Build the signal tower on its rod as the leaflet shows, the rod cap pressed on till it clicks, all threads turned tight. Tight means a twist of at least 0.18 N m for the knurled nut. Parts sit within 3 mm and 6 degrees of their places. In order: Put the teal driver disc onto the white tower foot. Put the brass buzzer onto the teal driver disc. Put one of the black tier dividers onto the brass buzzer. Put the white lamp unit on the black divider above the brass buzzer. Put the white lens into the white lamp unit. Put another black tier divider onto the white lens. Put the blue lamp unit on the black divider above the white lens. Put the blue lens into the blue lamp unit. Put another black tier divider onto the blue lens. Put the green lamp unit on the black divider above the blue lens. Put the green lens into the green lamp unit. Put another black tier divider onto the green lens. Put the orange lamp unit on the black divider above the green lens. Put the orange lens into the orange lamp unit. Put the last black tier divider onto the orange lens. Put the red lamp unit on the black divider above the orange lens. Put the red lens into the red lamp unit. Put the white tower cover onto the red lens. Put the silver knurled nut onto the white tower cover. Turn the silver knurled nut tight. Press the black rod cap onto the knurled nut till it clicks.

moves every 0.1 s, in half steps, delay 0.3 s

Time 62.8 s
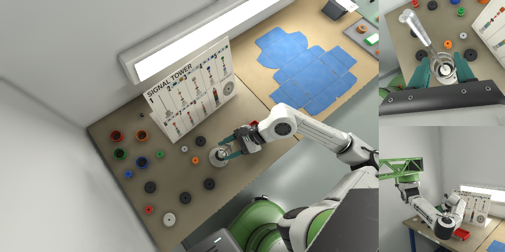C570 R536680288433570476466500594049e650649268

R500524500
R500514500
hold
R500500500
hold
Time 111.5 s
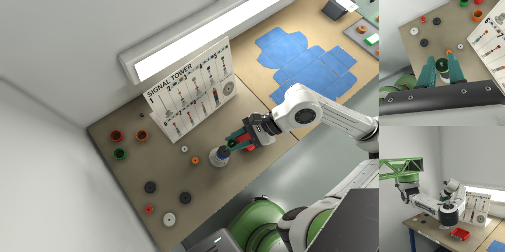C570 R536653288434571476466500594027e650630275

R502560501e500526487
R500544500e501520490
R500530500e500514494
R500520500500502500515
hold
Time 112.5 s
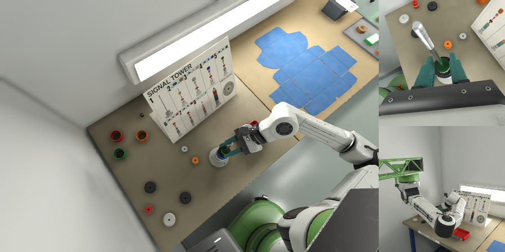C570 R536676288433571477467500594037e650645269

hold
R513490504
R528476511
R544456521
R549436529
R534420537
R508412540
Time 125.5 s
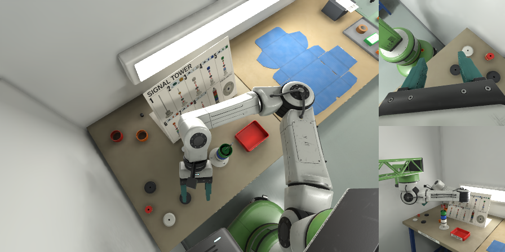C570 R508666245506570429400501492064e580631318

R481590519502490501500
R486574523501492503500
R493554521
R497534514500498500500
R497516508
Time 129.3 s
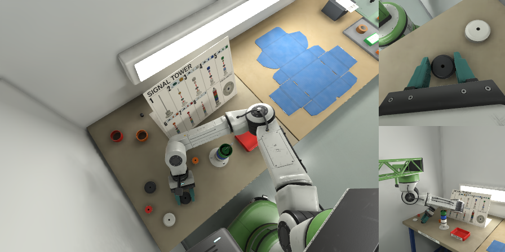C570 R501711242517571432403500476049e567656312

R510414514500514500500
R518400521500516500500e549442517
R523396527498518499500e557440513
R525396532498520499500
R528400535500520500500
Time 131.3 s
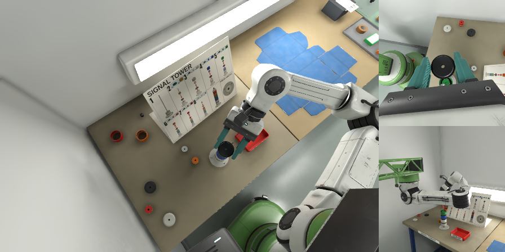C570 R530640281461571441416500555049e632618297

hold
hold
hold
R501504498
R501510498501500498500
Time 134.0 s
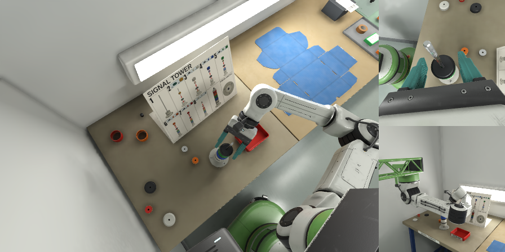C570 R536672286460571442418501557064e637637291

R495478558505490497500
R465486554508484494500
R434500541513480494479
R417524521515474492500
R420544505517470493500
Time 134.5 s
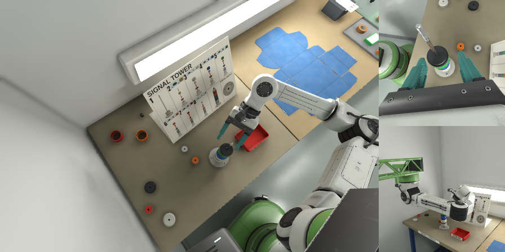C570 R538668295463572442415500553064e634634294

R436562491519468494500
R451572482519470494500
R463572473516476497500e444508521
R469570466511482497500e458518513
R479566461506490500500e471530505
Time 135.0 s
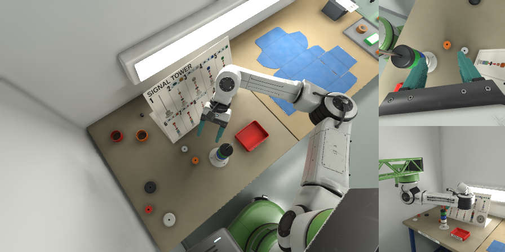C570 R520676300482582445405500531058e610630310

R486564459
R492550466
R495532477
R497516489
hold
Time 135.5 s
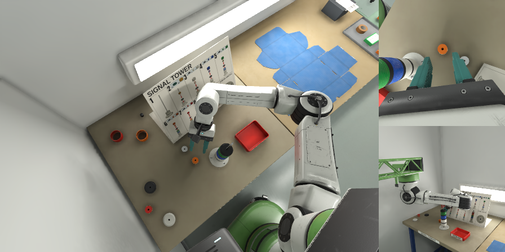C570 R512694291492586450402500517043e599637314

hold
hold
hold
R501514492
R499530485
R497540478
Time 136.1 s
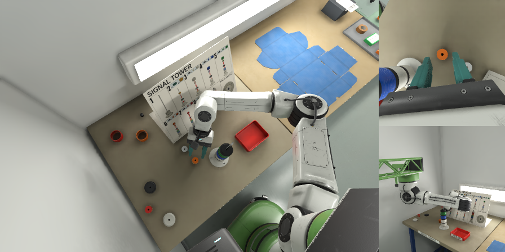C570 R511699288491586450402500518043e599639313

R496542475
R496534480
R498524487
R498512493
hold
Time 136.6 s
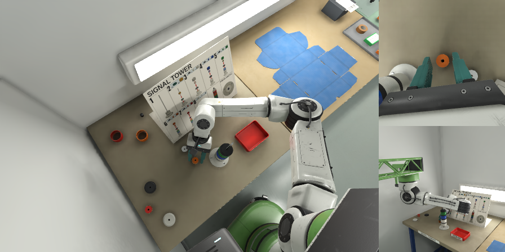C570 R511708283491586450402500518043e598644312

R500498500
R502498501502500501480
R500500500
hold
hold
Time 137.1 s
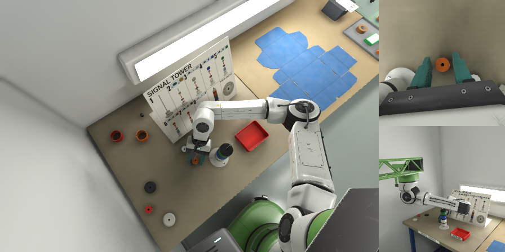C570 R511710282491586451402500518043e597646312

hold
hold
hold
hold
R500500500500500500494
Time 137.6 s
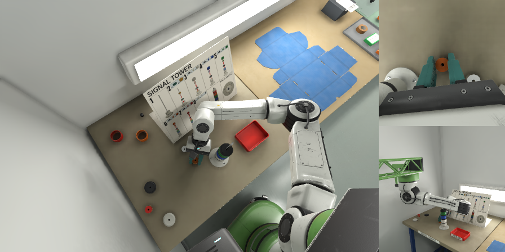C570 R510710282491587451402500518027e597646312

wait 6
R503484505500502500500
R502464513500506500500
R504438527500514500500
R505420535498522499500
R506410540498530499500
R506410538498536499500
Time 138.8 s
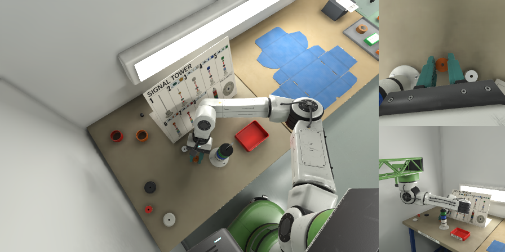C570 R511705284489587452402500521026e598644312

R511414531500538500500
R515416524499538502500
R518416516499538502500
R520414509500538500500
R525408502500538500500
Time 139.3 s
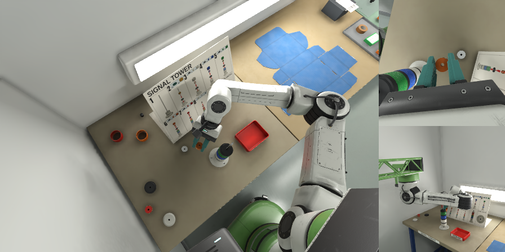C570 R513682293476587456413500549026e608632311

R530404499500538500500
R535400497500536500500
R539400492500536500500
R544404487498534499500
R548414482498532499500e561438436
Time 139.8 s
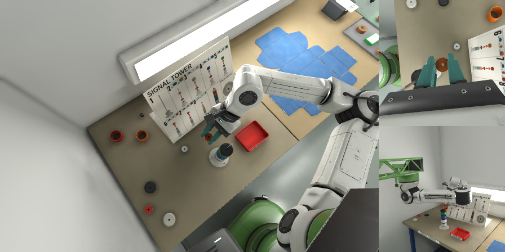C570 R520658295462587468435500576026e622617304

R550444477500528500500
R547478472500524500500
R535506476500518500500
R522516484500510500500
R509512492
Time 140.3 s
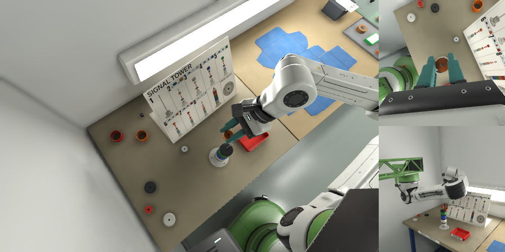C570 R532638291454587481460499592026e637601289

R503504497
hold
hold
R500506500
R502512501
R502516501
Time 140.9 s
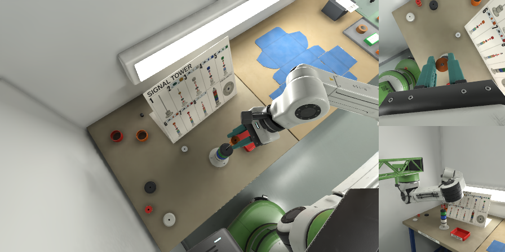C570 R536640288453587484466500594026e644602282

R500516500
R500518500
R500526500
R500542500
R500556500
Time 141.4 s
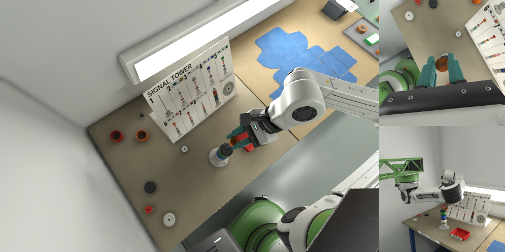C570 R536643288453587484466500594026e644604282

R501568498
R500572500
R500562500
R500546500e502518501
R501532498
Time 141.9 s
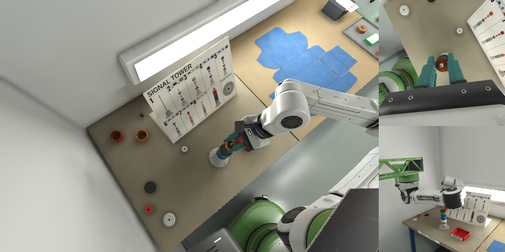C570 R536657288453587483466500594026e645611283

R502520501500502500516
R500510500
hold
hold
hold
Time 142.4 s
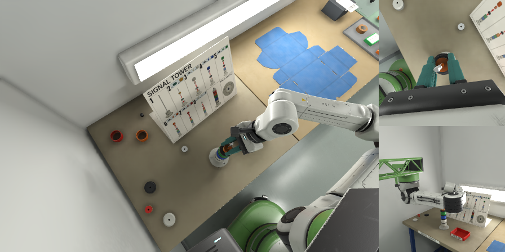C570 R536667288453587484467500594026e645617283

hold
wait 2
R517492506
R533486513
R549474525500504500500
R554464533499510502500
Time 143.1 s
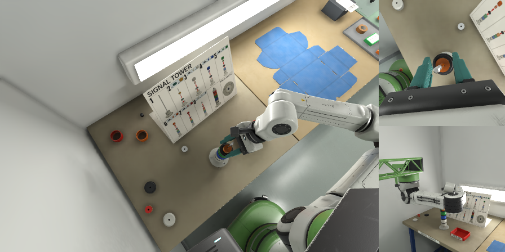C570 R536667288453587484467500594042e645617283

R535456539499514504500
R504458539498518506500
R458464539498522506500
R422470533498526506500
R398480527500526506500
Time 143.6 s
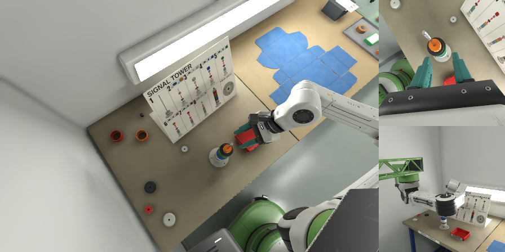C570 R547659296450586487474500597042e652617272

R391488523500528506523
R387500521501530509500
R389510522501534509500
R399522519501536509500
R409530514501534509500
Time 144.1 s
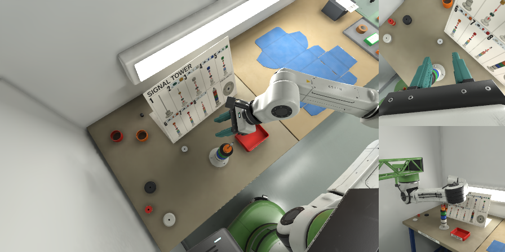C570 R524653304444583499498500600042e640607287

R419534509503532509500
R425538504504530508500
R425542498504528508500
R420548494504528508500
R413552490504528508500
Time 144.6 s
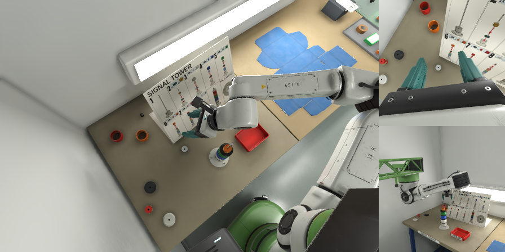C570 R499660308440578517528500596065e617594303

R409556488504528506500
R410562491503524505500
R413566496503522505500
R417572504503520503500
R422576507503518503500e398572502
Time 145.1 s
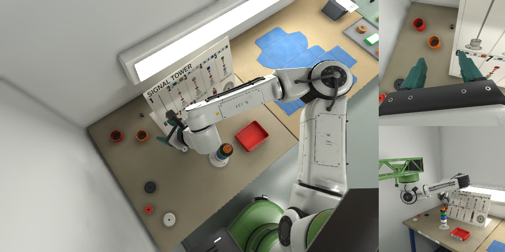C570 R477674306442574534550500587065e587602316

R434572514503514503500
R448564516504510501500
R465548516502506501500
R477532511502504501500
R489516507
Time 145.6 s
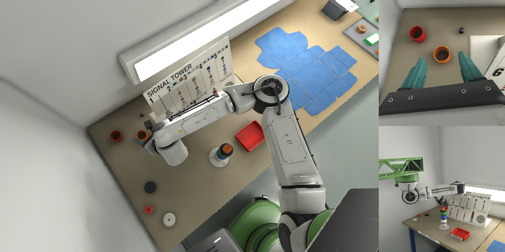C570 R456692308445571544563500578065e560622318

hold
hold
hold
R496514505
R490530511
R482542515
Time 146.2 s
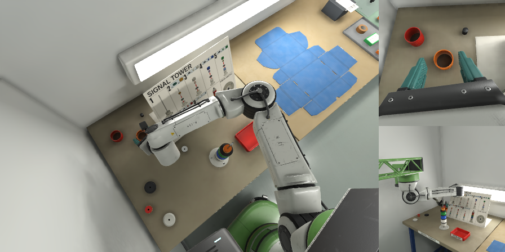C570 R452698310446571546565500576065e554628317

R482542515e485520495
R485534512
R491522508
R496510505
hold
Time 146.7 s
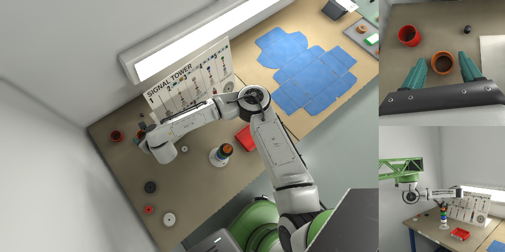C570 R449706313446571546565500576065e551633316

hold
R501500498499500502481
R498500499
hold
hold
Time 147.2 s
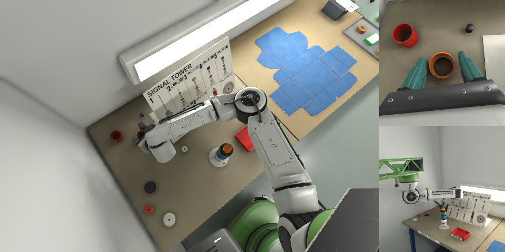C570 R448709314446571546565500576065e550635316

hold
hold
hold
hold
R500500500500500500496
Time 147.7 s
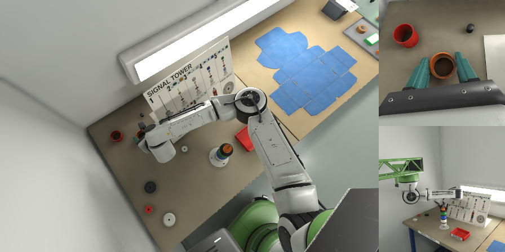C570 R448709314446570546565500576050e551635316

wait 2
R506486496
R514468490
R523444482
R530426479e524450510
R537412477e528436510
R541406480
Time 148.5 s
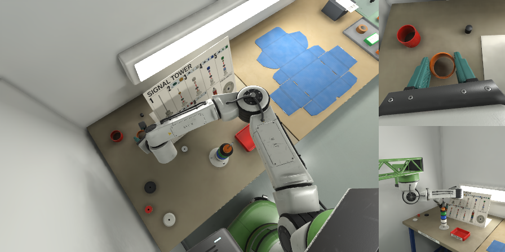C570 R449705312446571546565500576049e552633316

R542404480501496498500
R546406484501492498500
R549408487498486499500e570428500
R551410492498480499500e584426494
R557414494500474500500e601432488
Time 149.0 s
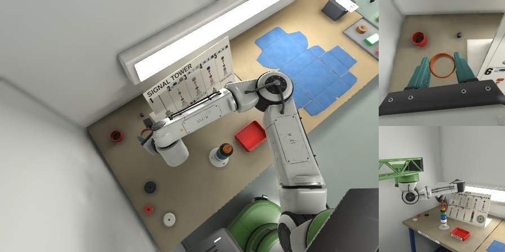C570 R460681307445571545563500578049e560618318

R563424494500468500500e615438477
R564436492500464500500e620446470
R563448487500462500500
R561458482497462501500
R562464479497462501500
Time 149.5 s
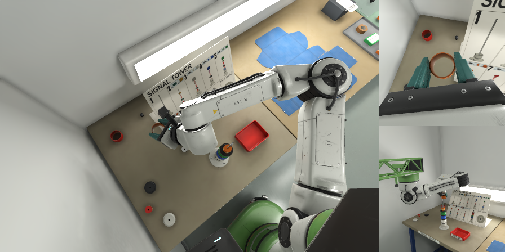C570 R475659304437571532545500590049e584600316

R565468477499464502500
R565472475499466502500
R572472475499464502500
R578472475499462502500
R589468475499464502500
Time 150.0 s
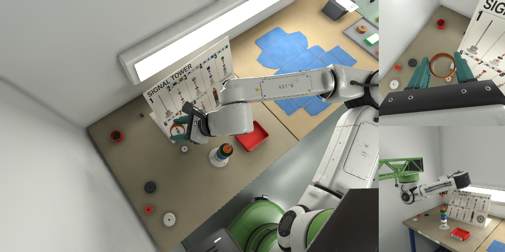C570 R492649299430571509513500599049e611595306

R595468475500464500500
R601468477500466500500
R600474479498468499500
R590484482498476499500
R577494486498484499500
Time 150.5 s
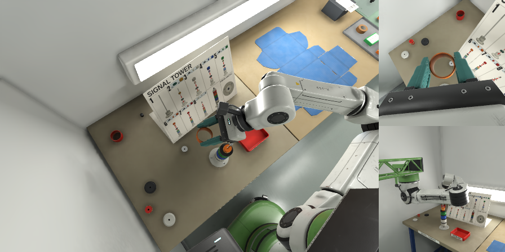C570 R515641292431571487481499598049e635613294

R556502489500492500500
R537506491
R516506495
hold
hold
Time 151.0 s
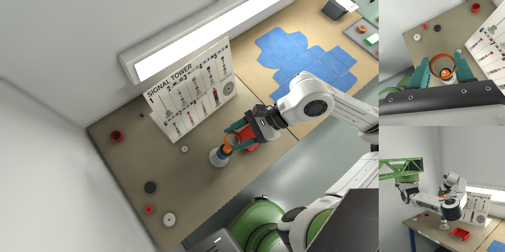C570 R534639288433571476467500594049e648625280

hold
R499510502
R501524503
R502540501
R500552500
R500566500
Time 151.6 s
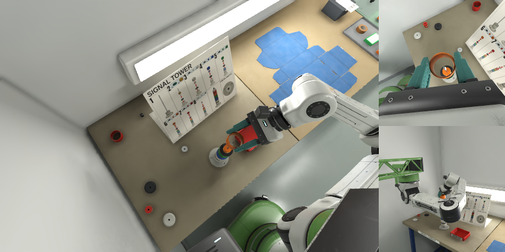C570 R536640288433571476466500594049e649626278

R500576500
R501572498
R501562498
R500544500e502522488
R500530500498500499500e500512494
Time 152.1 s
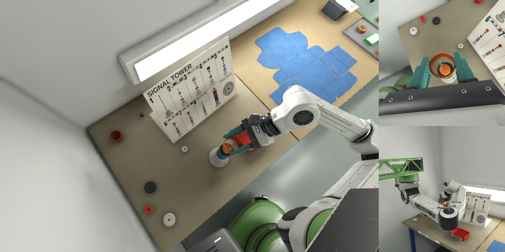C570 R536655288433570476466500594049e649637274

R502518501
R502512501500500500500
R500506500
hold
hold
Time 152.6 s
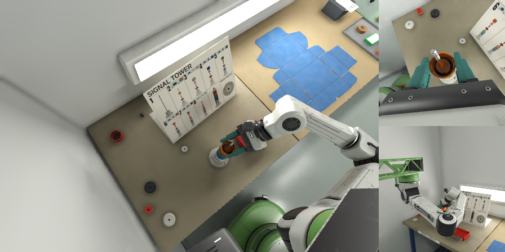C570 R536667288433570476466501594049e649644272

hold
R500500500500500500515
hold
hold
hold
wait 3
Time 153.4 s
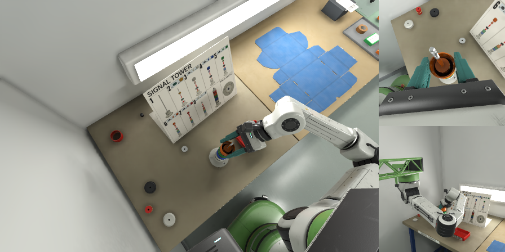C570 R536667288433570476466500594051e649645271

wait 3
R511488504
R522474510
R524456510
R514448509501498498500
R482452498502496494500
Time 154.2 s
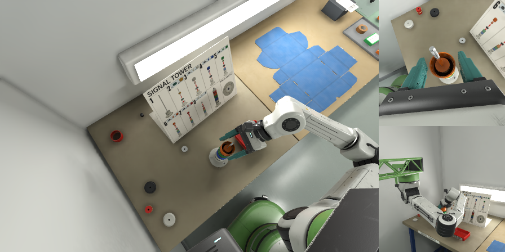C570 R536667288433570476466500594064e650644271

R448462487503492491500
R420474475504490489500
R405484468506490487500
R402496459507488485500
R404506453507488485500
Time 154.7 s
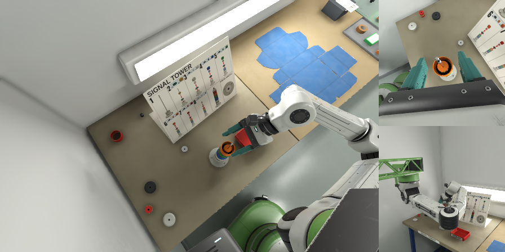C570 R535655288437573475464501593064e648634278

R408522452506488487500
R412538454508488490500e373456571
R417554457507490492500e379470559
R422564463504492493500e379488546
R425570466504494495500e386508538
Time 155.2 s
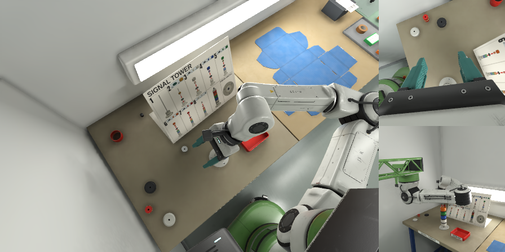C570 R510656278450582473454501589064e620616305

R426574469503496497500e389524530
R429578472
R431580473
R431582473
R434580471
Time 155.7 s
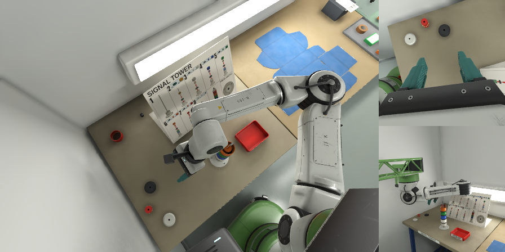C570 R489672268457586473447500585064e589614317

R444574473
R455564477
R468546483
R479530487
R492514493
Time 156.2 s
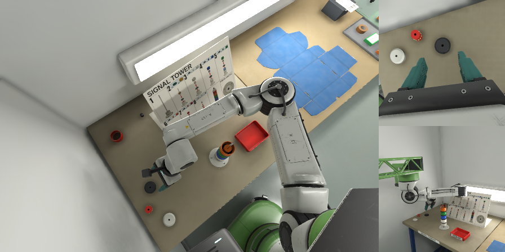C570 R471694260458587473447500585064e565626319

R499504497
hold
R500498500
hold
hold
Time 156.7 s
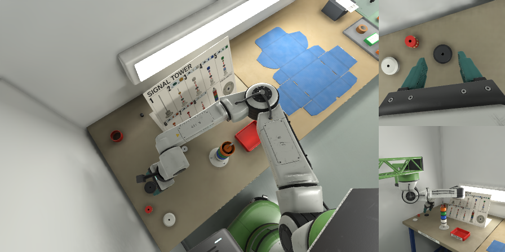C570 R466701257457586473447500585064e558631317

R493514496
R484530490
R479542487501500498500
R481544487
R485534489
R489522494
R494510498
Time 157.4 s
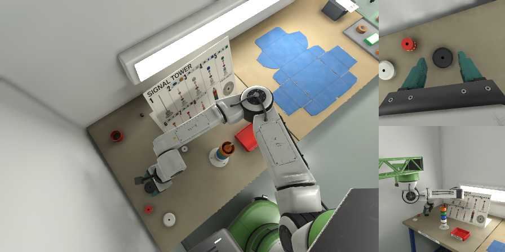C570 R463706256458587474447500585064e554635316

R498504499
hold
R500500500500500500481
hold
hold
hold
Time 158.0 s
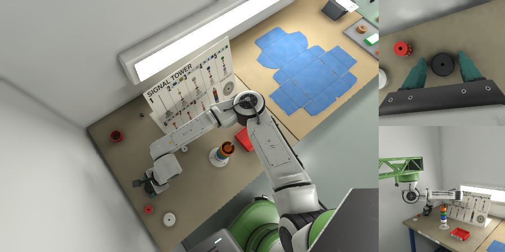C570 R461712254458587474447500585064e551639315

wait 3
R500500500500500500495
hold
hold
R509486505
R521468511
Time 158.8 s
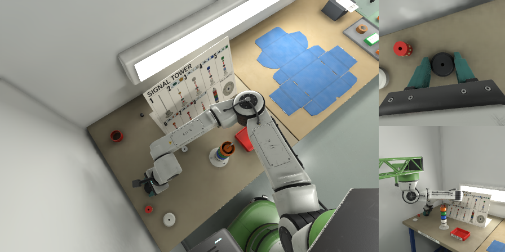C570 R461712254458587474447500585049e551639315

R537446523
R549430529
R558418534
R562416536
R564416536
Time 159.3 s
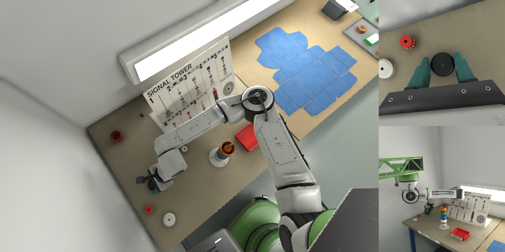C570 R466704258458587474448500585049e556634317

R566418535
R569418534500496500500
R571420532500492500500
R574422531500486500500
R577422528498482499500
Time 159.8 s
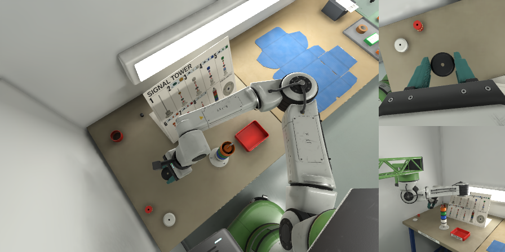C570 R483682267458587474447500585049e578619319

R578422526498480499500
R578424524500480500500
R579426522500484500500
R580426525498490499500
R583432530
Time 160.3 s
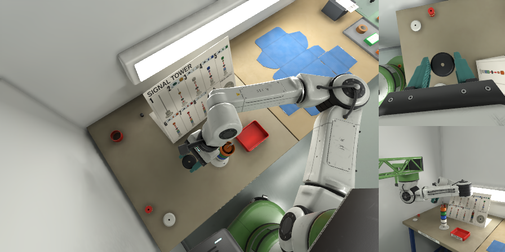C570 R503661275462587468436500577049e604612313

R586440533
R584458532
R574476531
R554492527
R536502518
